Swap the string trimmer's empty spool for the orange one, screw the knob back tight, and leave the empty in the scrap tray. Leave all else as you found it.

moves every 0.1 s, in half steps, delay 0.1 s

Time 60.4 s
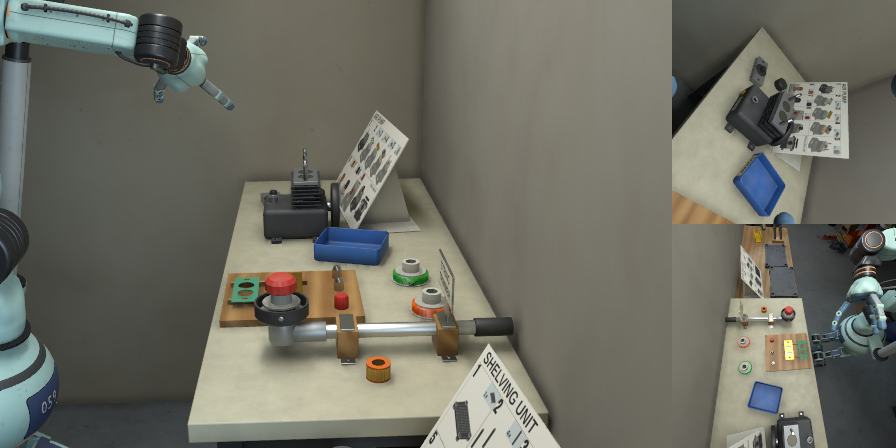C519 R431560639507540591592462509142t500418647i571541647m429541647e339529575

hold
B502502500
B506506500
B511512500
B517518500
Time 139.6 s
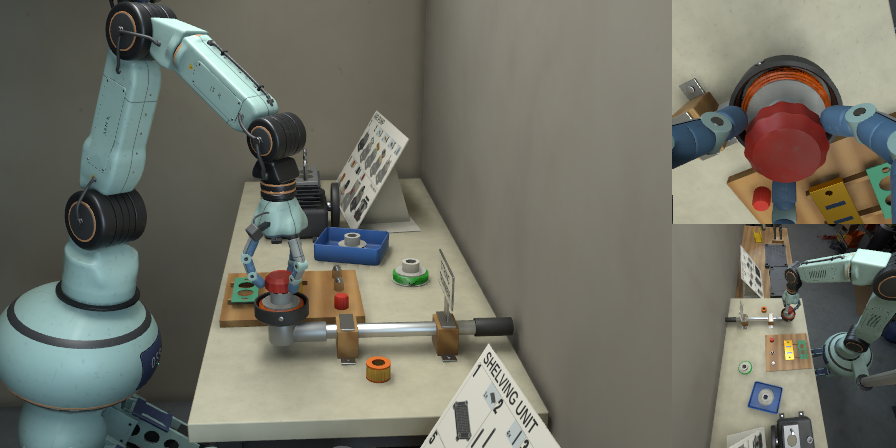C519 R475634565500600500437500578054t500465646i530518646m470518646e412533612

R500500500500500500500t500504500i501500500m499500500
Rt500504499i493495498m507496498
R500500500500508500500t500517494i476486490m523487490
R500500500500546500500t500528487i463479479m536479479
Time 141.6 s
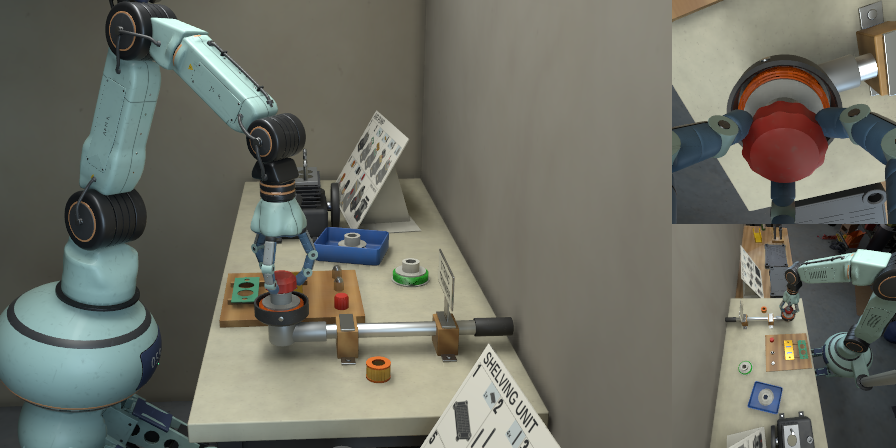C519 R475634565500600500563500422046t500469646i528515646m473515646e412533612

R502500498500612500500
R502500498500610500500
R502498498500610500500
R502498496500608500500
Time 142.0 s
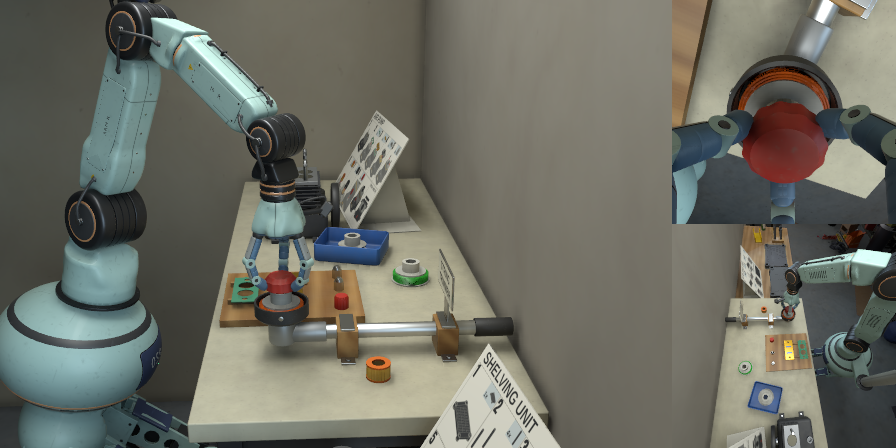C519 R475635565500600500484500401046t500470645i527516646m473515646e412533612

R502500496500610500500
R502500498500610500500
R500498498500610502500i462480476m539480475
R500498498500608502500
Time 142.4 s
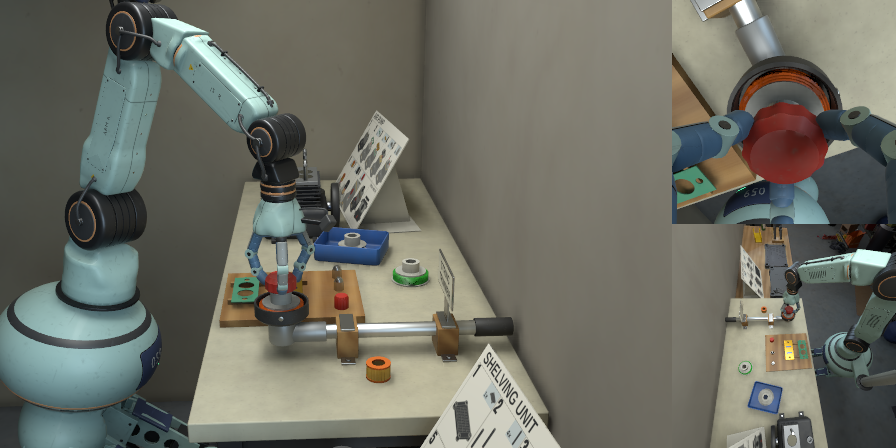C519 R475635565500600500416500446046t500470645i526516646m472514646e412533612

R500500498498610500500
R500498498498608500500
R500498498500602500500
R500500498500564500500
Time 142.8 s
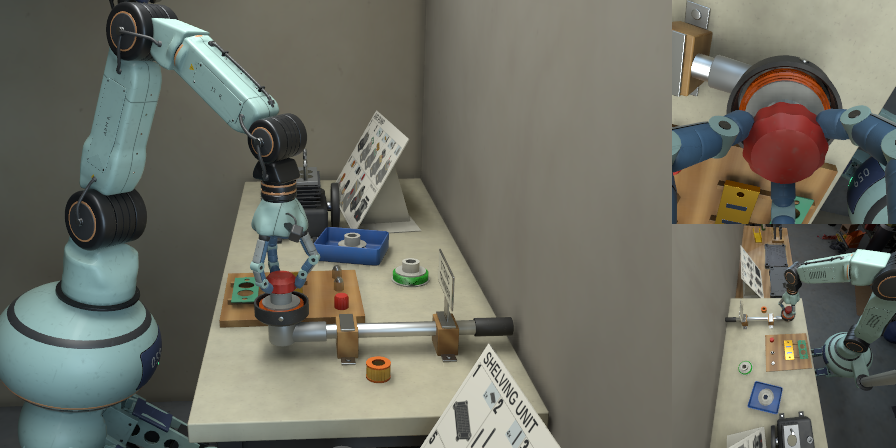C519 R475635565500600500403500525046t500470645i527516646m473515646e413533612

R500498498500522500500
hold
hold
Rt500516494i478489491m522488491
R500498500498494500500t500499500i499500500m501500500
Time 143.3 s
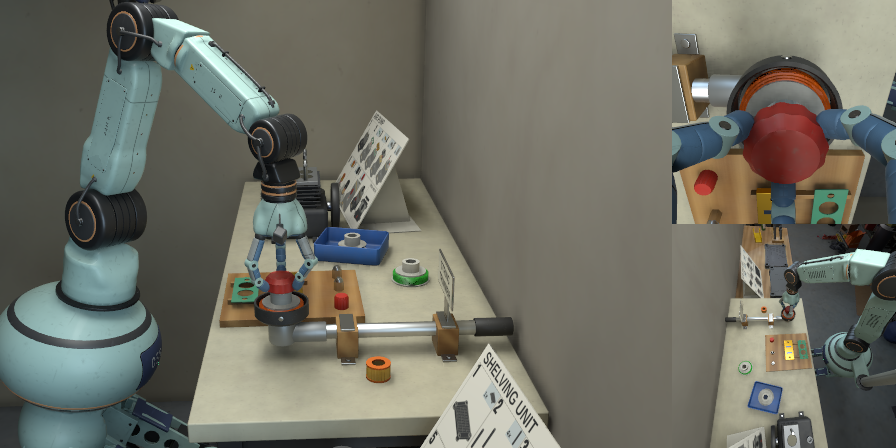C519 R475635565500600500410499543046t500470645i527516646m473515646e413533612

R500500500498488500500t500498500i502501500m499501500
R500500500500476498500t500496500i503501500m497502500
R500500500502444498500t500494500i505502500m495503500
R500500500500410500500t500493501i506502500m495504500
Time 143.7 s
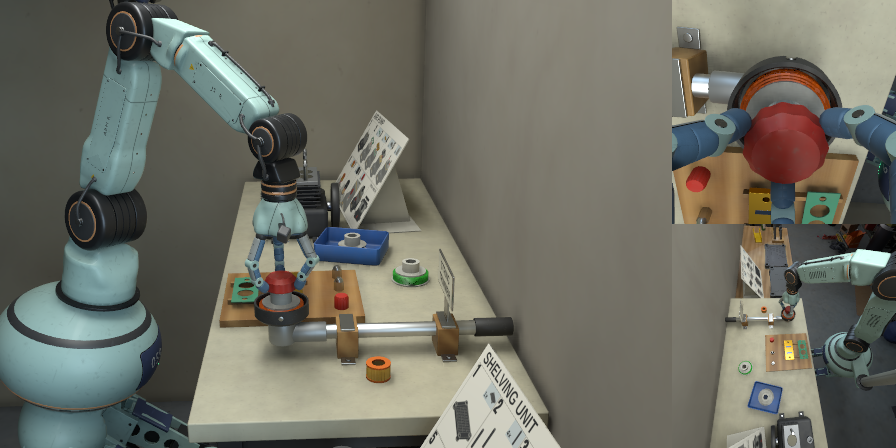C519 R475635565500600500407500537051t500467646i529518646m470516647e412533612

R500502500500394500500t500496501i504502500m497503500
R500502500500394500500i502501500m499501500
R498500500500392500500t500499500
R500500500500390500500
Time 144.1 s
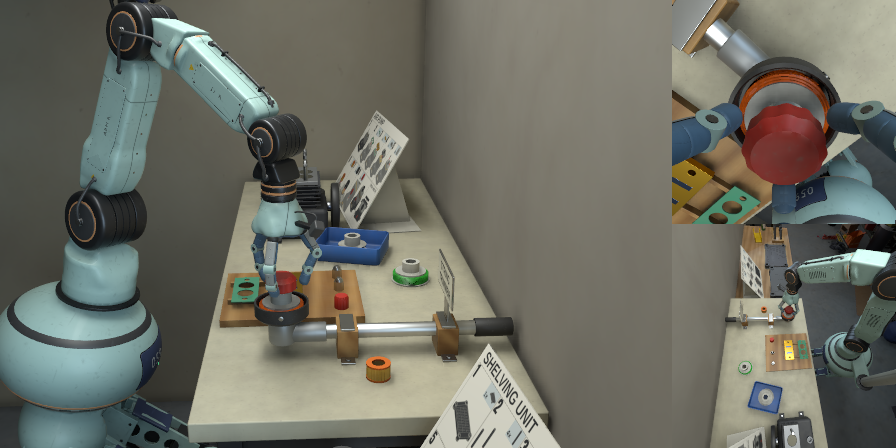C519 R475635565500600500407500462063t500461646i534520647m465520647e413533612

R500500500500392500500
R500500500502394500500
R500500500502394500500
R500500500500392500500
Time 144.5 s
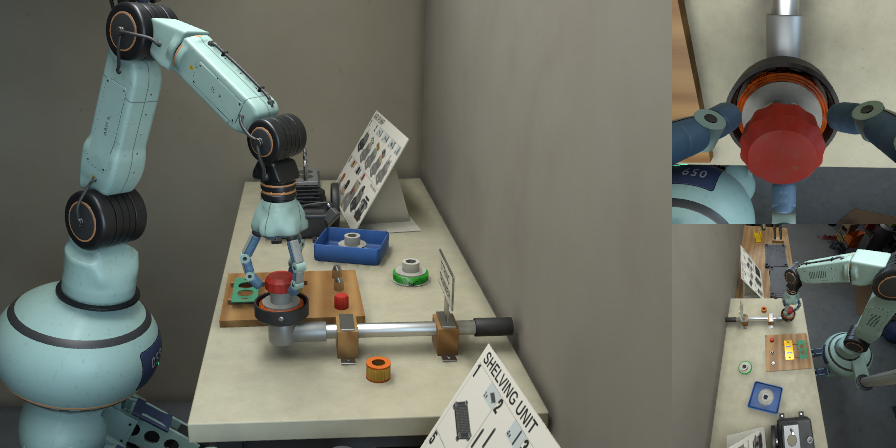C519 R475635565500600500465500406064t500460646i535520647m465520647e413533612

R500500500500390500500
R500500500500392500500
R500500498500394500500
R500500500500392500500
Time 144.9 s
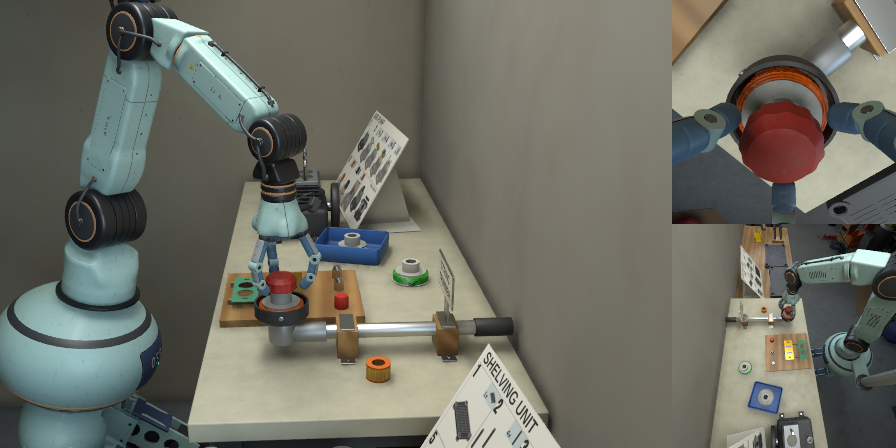C519 R475635565500600500545500411064t500460646i535520647m465520647e413533612

R500500500502394500500
R500500500502390500500
R500502500500392500500
R500500500500394500500
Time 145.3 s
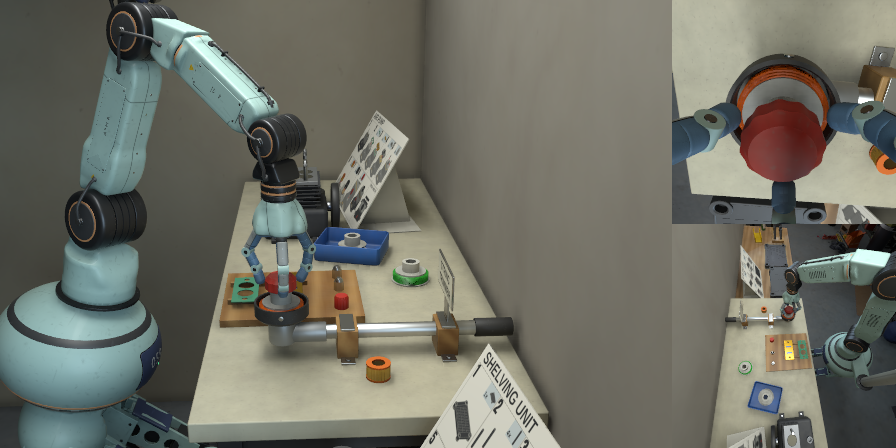C519 R475635565500600500596500473064t500460646i535520647m465520647e413533612

R500500500500392500500
R500500500500390500500
R500500500500394500500
R500500500500392500500
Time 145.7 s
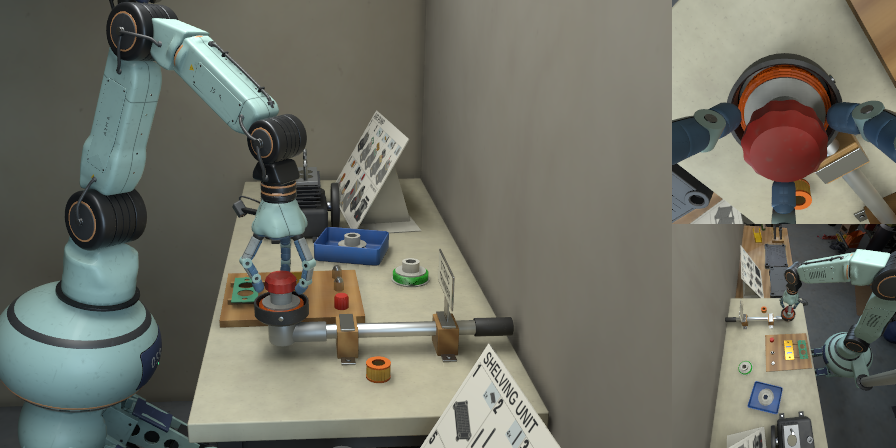C519 R475635565500600500586500551064t500460646i535520647m465520647e413533612

R500500500500392500500
R500500500500392500500
R500500500500392500500
R500500500500394500500t500504500i496497500m504498500
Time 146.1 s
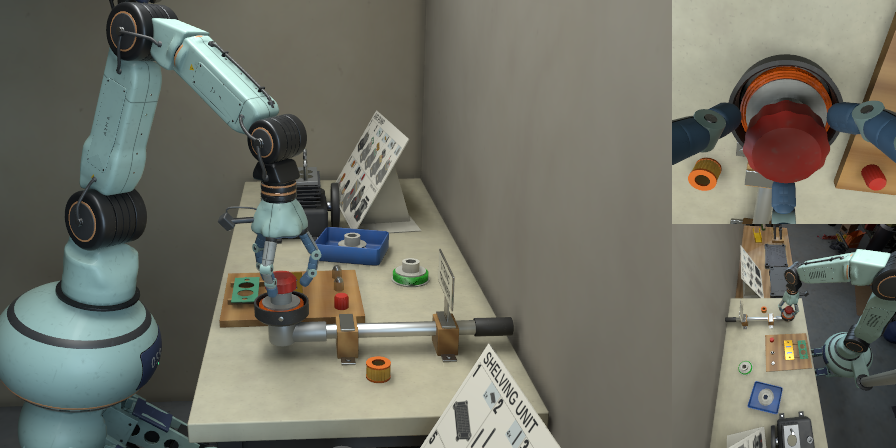C519 R475635565500600500520500598064t500460646i535520647m465520647e413533612

R500500500502392500500
R500500500502400500500t500504500i496497500m504498500
R500500500500438500500t500504500i496498500m504498500
R500500500500478500500t500504500i496498500m504498500
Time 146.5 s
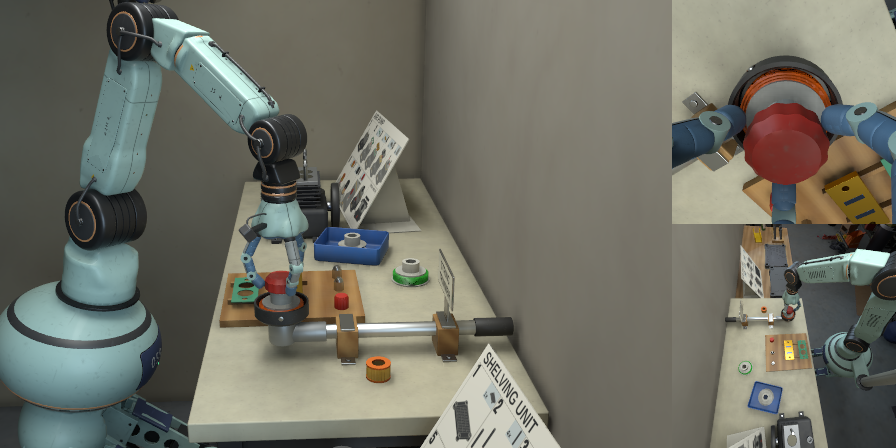C519 R475635565500600500444500583056t500464646i531518647m469518647e413533612

Rt500504500i499500500m504498500
Rt500504500i501500500m500501500
R500500500498508500500t500506498i491494497m509495497
R500500500498546500500t500518493i474485488m525486488
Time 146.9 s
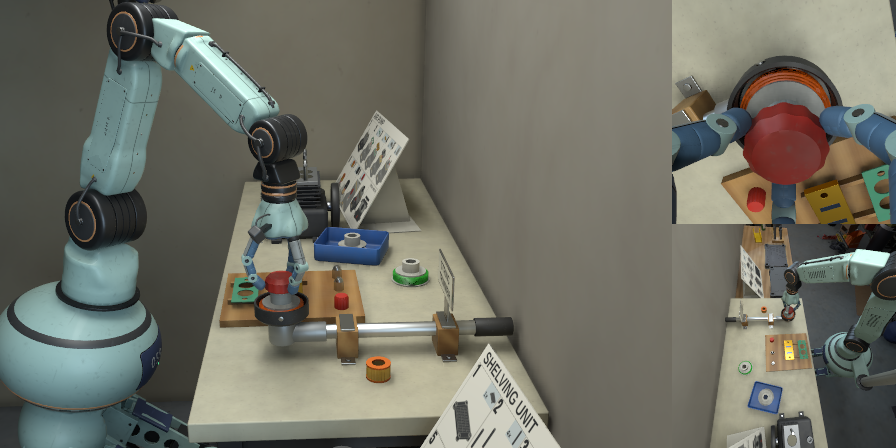C519 R475635565500600500436500577052t500468647i530518647m470517647e413533612

R500500500500588500500t500528486i462478477m537478477
R500500500500606500500t500531484i460478474m538477474
R500500500500610500500t500530485m537477475
R500500500500610500500i460479474
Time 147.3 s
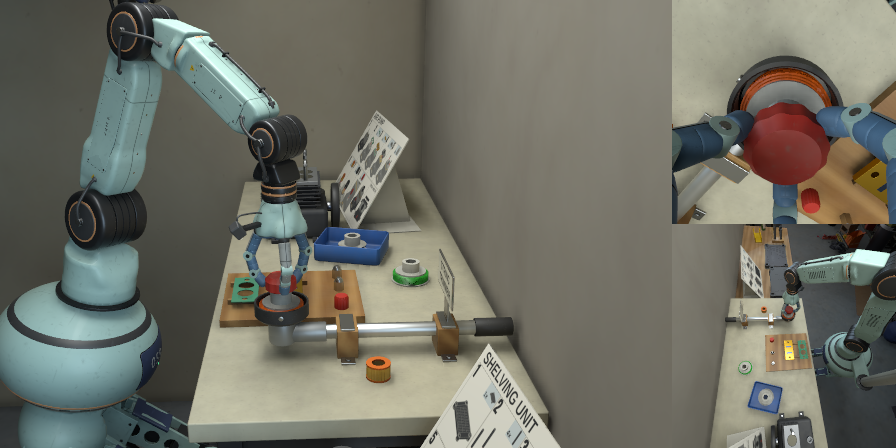C519 R475635565500600500487500599046t500470645i529515646m474516646e413533612

R500498500500608500500
R500498500498610500500
R502500500498610500500
R502500500500610500500
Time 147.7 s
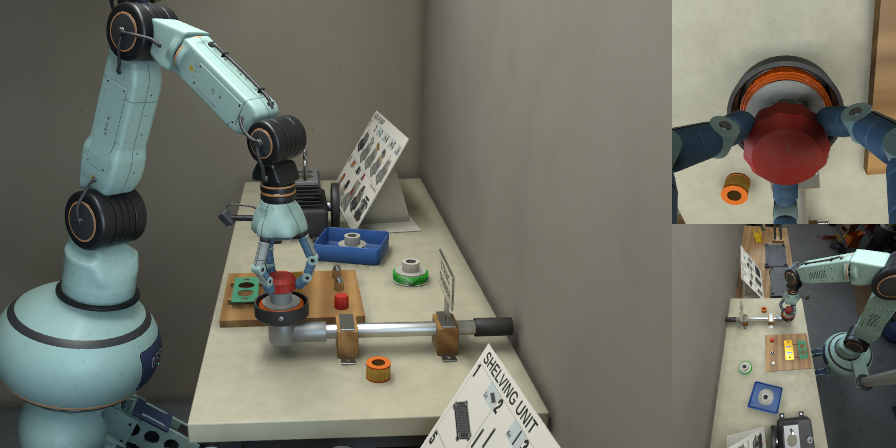C519 R475635565500600500564500577046t500470645i529515646m474516646e413533612

R502498500500610500500i459481475
R502498500500610500500
R504500500498610500500
R504500500498608500500
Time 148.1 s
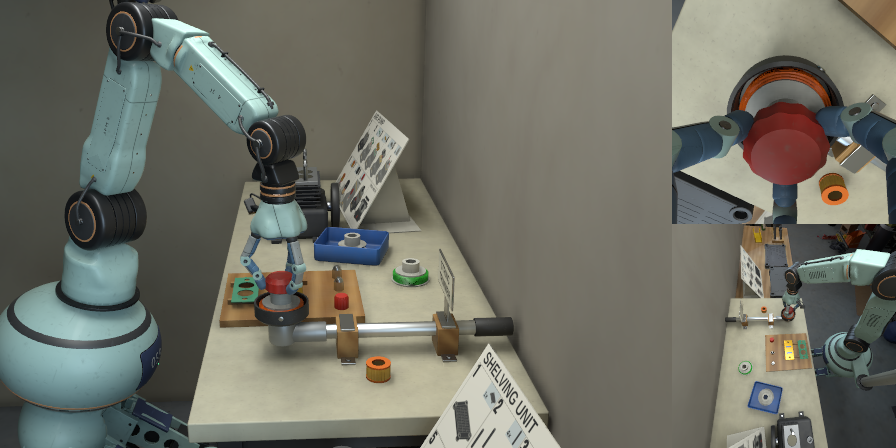C519 R474635565500600500600500503046t500470645i528515646m474516646e413533612

R504498498500612500500
R504500498500612500500
R504500498498610500500
R502498498498610500500
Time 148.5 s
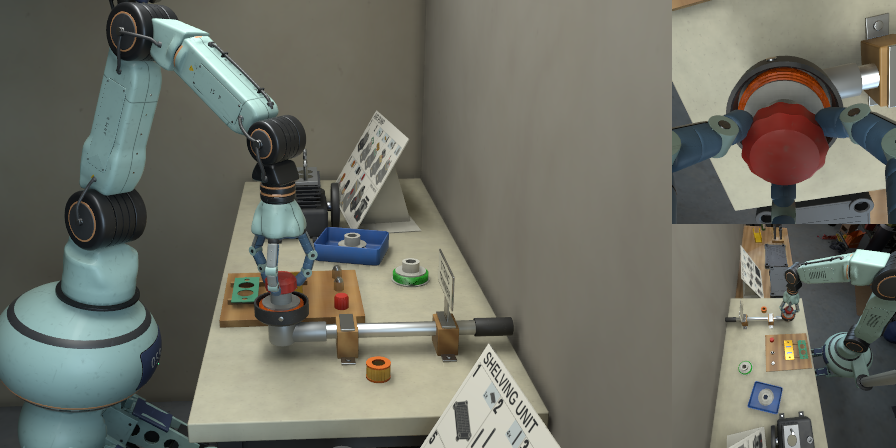C519 R475635565500600500570500428046t500469646i528515646m473515646e413533612

R502500498500610500500
R502500496500608500500
R502498496498608500500
R502500498498610502500
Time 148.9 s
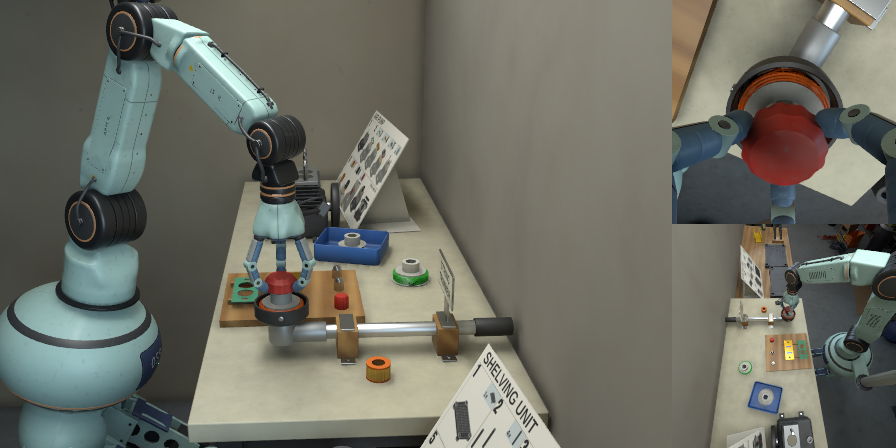C519 R475635565500600500494500400046t500469646i527515646m473515646e413533612

R502500498500608500500
R502500496500608500500
R500500496500612500500
R500500498500610500500
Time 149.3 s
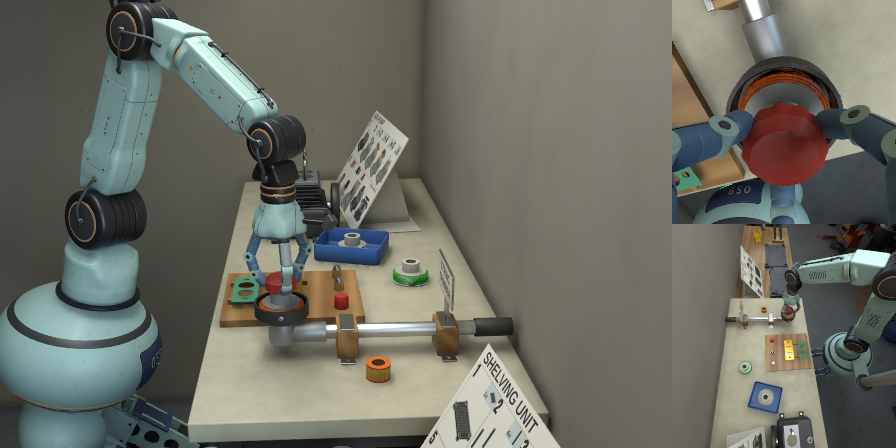C519 R475635565500600500422500438046t500470645i527516646m472515646e413533612

R500500498500610502500
R500500498500610502500
R500500498498604500500
R500500498500564500500
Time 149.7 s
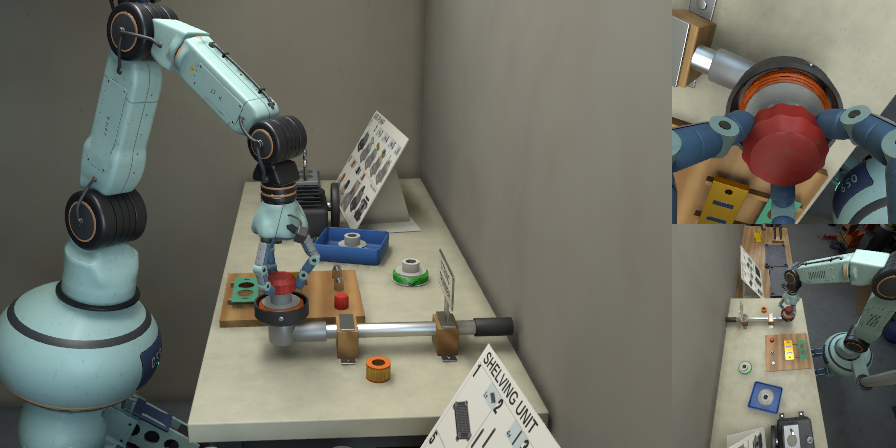C519 R475635565500600500401500516046t500470645i527516646m472515646e413533612

R500498498500522500500
hold
R500500500500500500500
Rt500523490i469484484m531483484
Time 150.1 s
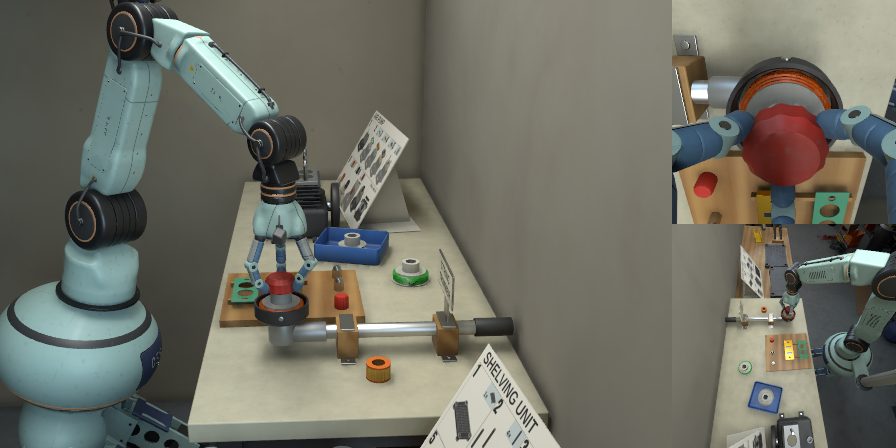C519 R475635565500600500410500543046t500470645i527516646m472515646e413533612

R500498498500498500500t500508497i488494496m511494496
R500500500500494500500t500499500i501500500m499500500
R500500500500488500500t500497500i502501500m498501500
R500500500500478500500t500495500i504502500m497502500
R500500500500444500500t500493500i506503500m496504500
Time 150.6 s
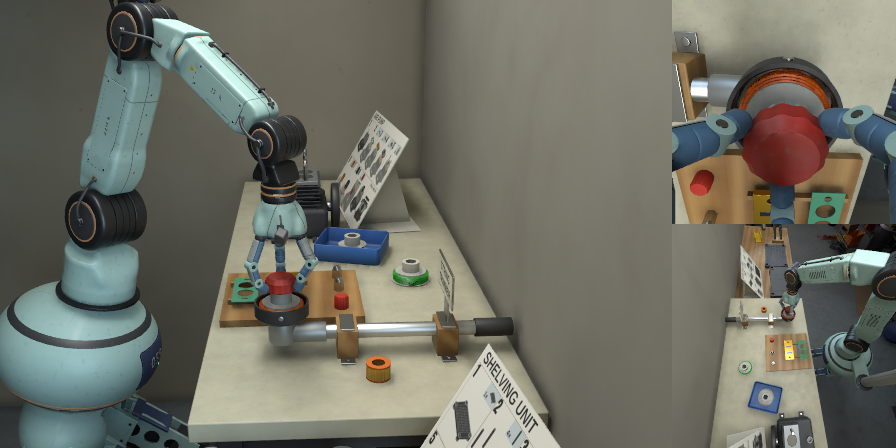C519 R475635565500600500409500541050t500468646i529517646m470516646e413533612

R500500500500410500500t500494501m496504500
R500500500500394500500t500497501i503501500m498502500
R500500500500392500500
R500500500502392500500
